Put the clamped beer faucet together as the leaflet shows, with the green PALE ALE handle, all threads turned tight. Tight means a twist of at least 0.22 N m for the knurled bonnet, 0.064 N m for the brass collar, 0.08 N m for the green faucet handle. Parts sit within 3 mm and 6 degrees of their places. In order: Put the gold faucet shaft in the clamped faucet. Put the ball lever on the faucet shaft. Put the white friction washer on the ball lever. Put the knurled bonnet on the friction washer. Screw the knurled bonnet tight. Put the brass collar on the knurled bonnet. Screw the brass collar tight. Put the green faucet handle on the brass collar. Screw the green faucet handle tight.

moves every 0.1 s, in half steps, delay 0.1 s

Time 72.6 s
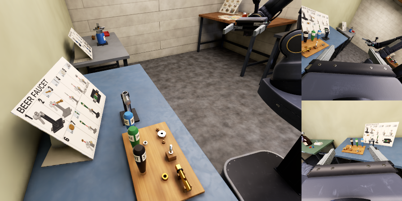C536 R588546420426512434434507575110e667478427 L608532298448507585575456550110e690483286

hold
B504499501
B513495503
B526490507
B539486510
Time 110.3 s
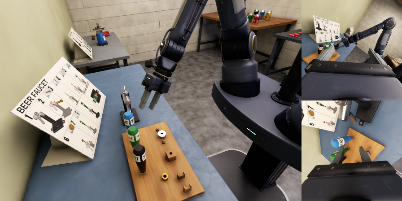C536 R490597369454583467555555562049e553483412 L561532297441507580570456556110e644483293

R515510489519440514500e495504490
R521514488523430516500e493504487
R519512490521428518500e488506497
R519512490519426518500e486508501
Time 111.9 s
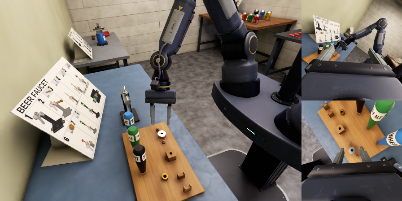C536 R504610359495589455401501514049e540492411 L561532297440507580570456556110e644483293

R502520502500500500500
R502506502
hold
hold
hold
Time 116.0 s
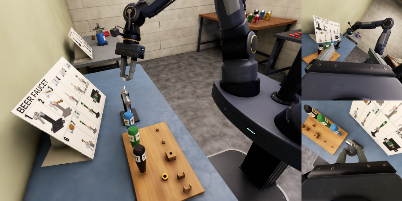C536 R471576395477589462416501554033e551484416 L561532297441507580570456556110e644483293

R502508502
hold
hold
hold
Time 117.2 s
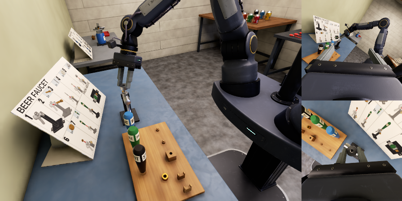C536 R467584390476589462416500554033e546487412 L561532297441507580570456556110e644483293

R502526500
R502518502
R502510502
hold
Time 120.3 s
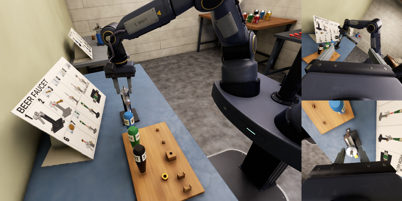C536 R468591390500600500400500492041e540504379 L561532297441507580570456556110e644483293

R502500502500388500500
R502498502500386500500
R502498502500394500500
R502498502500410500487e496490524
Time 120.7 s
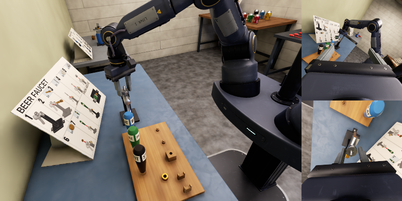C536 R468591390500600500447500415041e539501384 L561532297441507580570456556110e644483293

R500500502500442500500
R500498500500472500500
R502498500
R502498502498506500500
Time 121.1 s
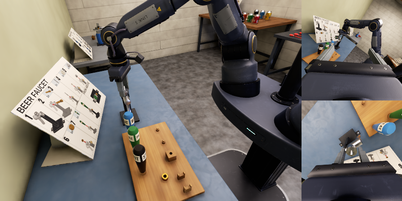C536 R467591390500600500481500402041e539500386 L561532297441507580570456556110e644483293

R502500500498532500500
R502500500500558500500
R502500500500584500493
R502500500500604500504
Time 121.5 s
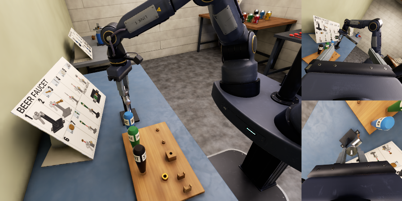C536 R467591391500600500461500408033e539501384 L561532297441507580570456556110e644483293

R502500500500614500500
R502500500500614500500
R502500500500612500500
R502500500500616500500
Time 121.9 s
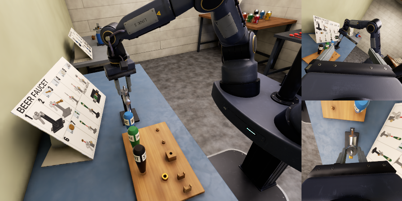C536 R468591391500600500407500463033e540505378 L561532297441507580570456556110e644483293

R502500500500616500500
R502500500500616500500
R502500500500616500500
R502500500500614500500e499534468
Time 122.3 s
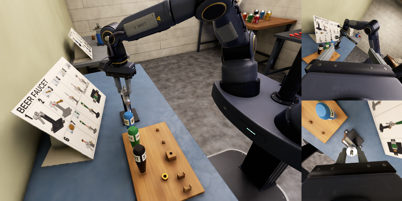C536 R468591391500600500410500544033e540510372 L561532297441507580570456556110e644483293

R500500500500614500500
R500500500500614500500
R500500502500612500500
R500500502500616500500
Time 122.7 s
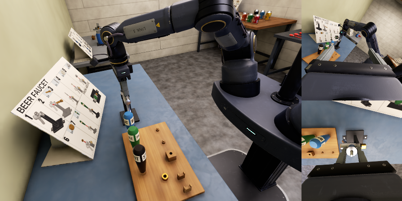C536 R468591390500600500472500596033e540516366 L561532297440507580570456556110e644483293

R500500502500614500500
R500500502500616500500
R500500502500616500500e496532482
R500500502500616500500
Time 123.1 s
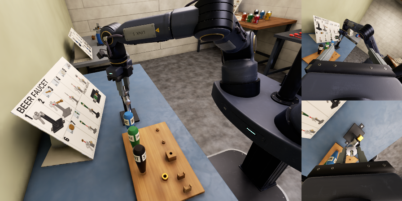C536 R468591390500600500552500585033e540521362 L561532297440507580570456556110e644483293

R500500502500614500500
R502500502500612500500
R502500502500612500500
R502500502500614500500e495528490
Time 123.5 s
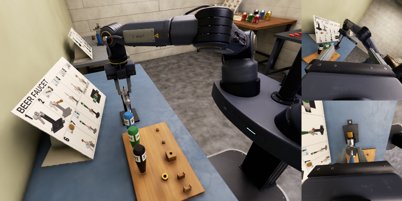C536 R468591390500600500598500518033e539527359 L561532297440507580570456556110e644483293

R502500502500614500500
R502500502500612500500
R502500502500596500500
R502500502500576500510
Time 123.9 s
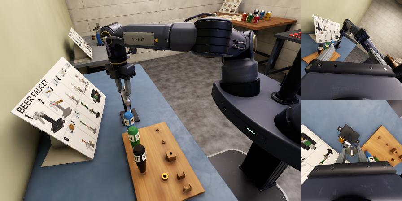C536 R468591390500600500575500434033e538532357 L561532297441507580570456556110e644483293

R502500502500544500509
R502498502500518500500
hold
hold
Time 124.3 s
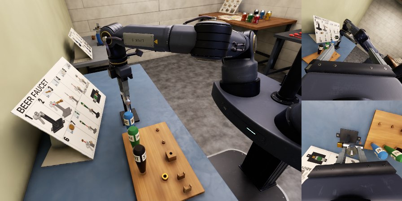C536 R468591390500600500553500415043e538533357 L561532297440507580570456556110e644483293

hold
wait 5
R502500504
hold
hold
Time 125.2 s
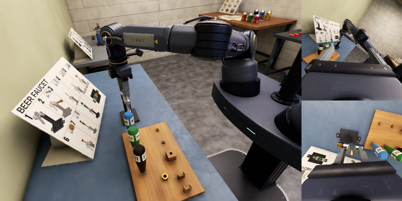C536 R468591390500600500553500415042e538533357 L561532297441507580570456556110e644483293

hold
R500498502500456500500e498500502
R500498502500412500500
R502498502500390500500
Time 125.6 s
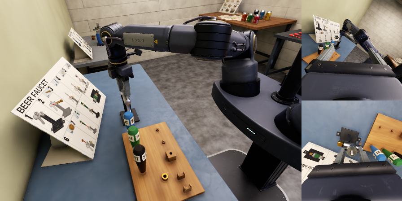C536 R467591391500600500576500436042e538532357 L561532297441507580570456556110e644483293

R502498500500386500500
R502500502500386500500e501484508
R502500502500386500500
R502500502500384500500
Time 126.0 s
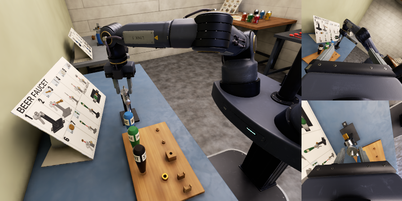C536 R468591391500600500599500512042e539528359 L561532297441507580570456556110e644484293

R502498500500384500500
R502498500500386500500e501480510
R502498502500384500500
R502498502500384500500
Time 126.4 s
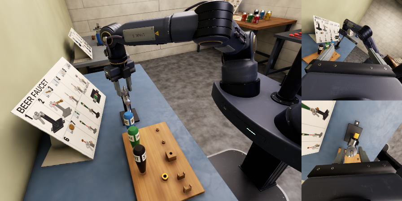C536 R468591391500600500565500576042e539524361 L561532297440507580570456556110e644483293

R500498502500388500500
R502498502498384500500
R502500502498388500500e501478516
R502500502500388502500
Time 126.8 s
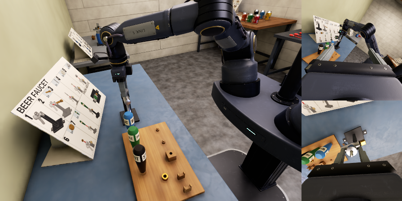C536 R468591391500600500478500598042e540517366 L561532297441507580570456556110e644483293

R502500502500384500500
R502498502500384500500
R500498502500386500500
R502498502500384500500
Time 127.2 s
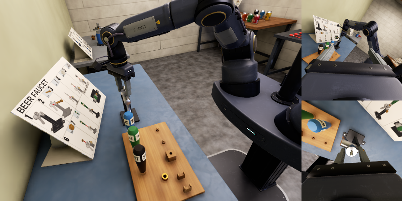C536 R468591391500600500413500549042e540511370 L561532297441507580570456556110e644483293

R502498502498384500500e498478528
R502498502498388500500
R500498502500386500500
R502498502500388500500
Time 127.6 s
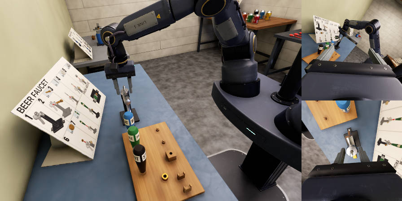C536 R468591391500600500403500478042e540507375 L561532297441507580570456556110e644483293

R502500502500398500486
R502500502500430500500
R502498500500468500500
R502498500
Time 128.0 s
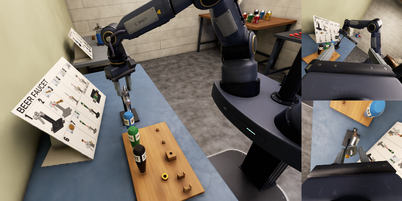C536 R467591391500600500434500425034e539503382 L561532297441507580570456556110e644483293

R502498502500510500500
R502498502500550500500
R502498502500590500493
R502498502500610500504e501526462
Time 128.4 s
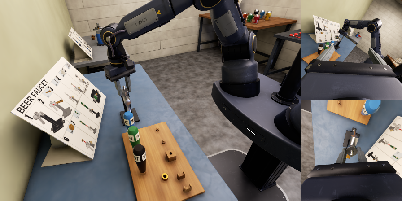C536 R467591391500600500413500451033e540504379 L561532297441507580570456556110e644483293

R502498502500614500500
R502498502500614500500
R502498502500616500500
R500498502500614500500
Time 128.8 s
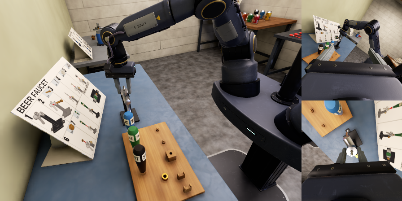C536 R468591391500600500405500531033e540510372 L561532297440507580570456556110e644483293

R500498502500614500500
R500498502500614500500
R500498502500616500500e498534472
R500498502502614500500
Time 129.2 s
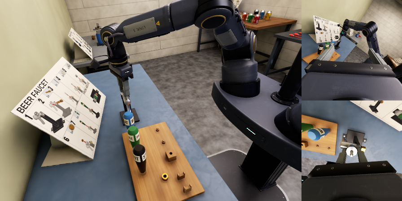C536 R468591391500600500459500591033e540515366 L561532297440507580570456556110e644483293

R500498502502614500500
R500498502500614500500
R500498504500616502500
R500498504502616502500
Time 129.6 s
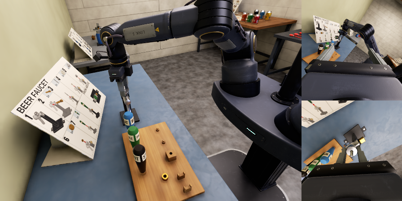C536 R468591390501600500530500595033e540520363 L561532297441507580570456556110e644483293

R500498504502616500500e495532484
R500498504500614500500
R500498504500614500500
R500498504500614500500
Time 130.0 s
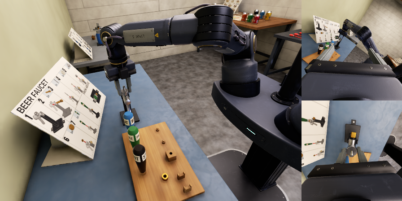C536 R468591390500600500595500531033e539526360 L561532297440507580570456556110e644483293

R500498504502614500500
R502498504502614500500e495528490
R502498504500608500510
R502498504500570500509
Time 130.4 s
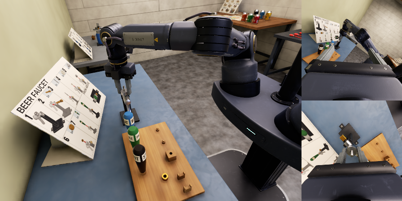C536 R468591390500600500588500453033e538531358 L561532297440507580570456556110e644483293

R502498504500534500500
hold
R502500502500492500500
R502500502500450500500
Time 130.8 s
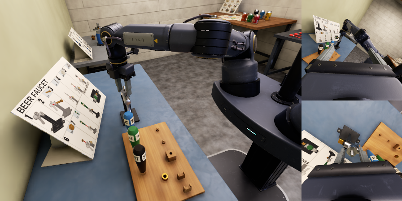C536 R468591391500600500581500441042e538532358 L561532297441507580570456556110e644483293

R502500502500410500500
R502498502500388500500e501484506
R500498500500386500500
R500498500500384500500
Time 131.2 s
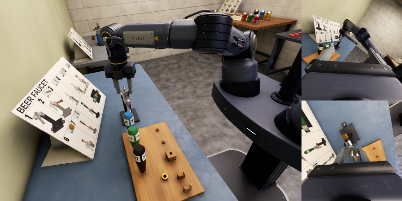C536 R468591391500600500600500500042e539529359 L561532297441507580570456556110e644483293

R502500502500384500500
R502498502500386500500e503480510
R502498502500386500500
R502498502500386500500
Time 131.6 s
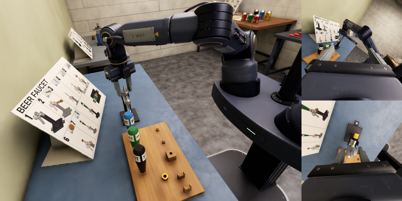C536 R467591391500600500567499575042e539524361 L561532297441507580570456556110e644483293

R502498502498386500500
R502500502498384500500e501476516
R500500502500384502500
R502498502500386502500
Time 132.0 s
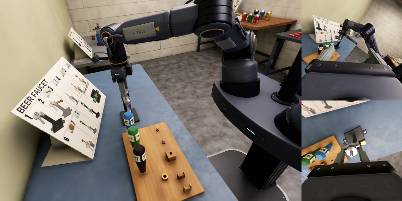C536 R468591391500600500490500599042e540519364 L561532297440507580570456556110e644483293

R502498502500384500500
R502498502500386500500
R502498502500386500500e498478524
R502498502500386500500
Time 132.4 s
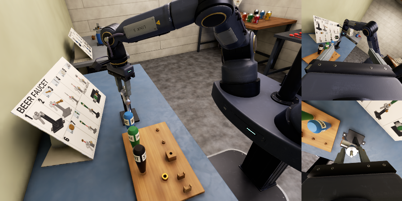C536 R467591390500600500419500559042e540513369 L561532297441507580570456556110e644483293

R502500502500386500500
R502498502500386500500
R502498504500386500500
R502498502500384500500
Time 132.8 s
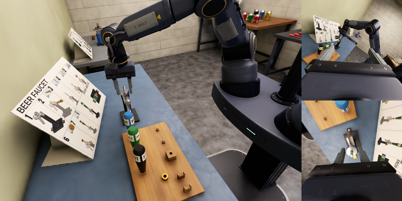C536 R468591391500600500402500480042e540507375 L561532297441507580570456556110e645484293

R502500502500394500486e494484528
R500498502500430500500
R500498502500470500500
R502498500
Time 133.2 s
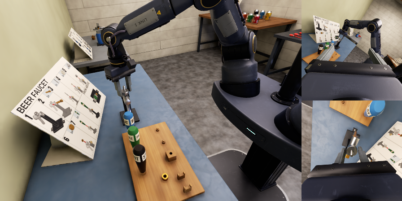C536 R467591391500600500432500426034e540503380 L561532297440507580570456556110e644483293

hold
hold
R502500502500500500492
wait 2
R502500502500546500500
R502500502500592500500
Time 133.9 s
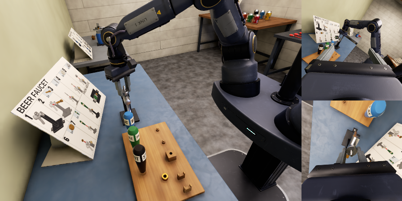C536 R467591391500600500425500434034e540504380 L561532297441507580570456556110e644483293

R502500500500614500500
R502500500500614500500
R502500500500614500500
R502500500500614500500e499532466
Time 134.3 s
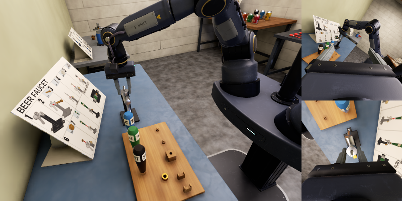C536 R468591391500600500400500501034e540507375 L561532297441507580570456556110e644483293

R500500502500614500500
R500500502500616500500
R500500502500614500500
R500500502500614502500
